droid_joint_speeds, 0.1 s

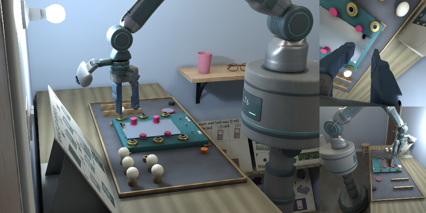R joints 0 52 87 -1 42 77, 657 -8 140, 0 -1 -100, 97 24 0, 46. Torso joints 356. Base. Camera 948 1399 663, -28 -90 -34, -96 29 1

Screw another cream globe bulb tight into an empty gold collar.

[-0.37, 0.13, -0.22, -0.04, 0.09, -1.33, 0.49, 0.000, 0.000, 0.000, 0.00]
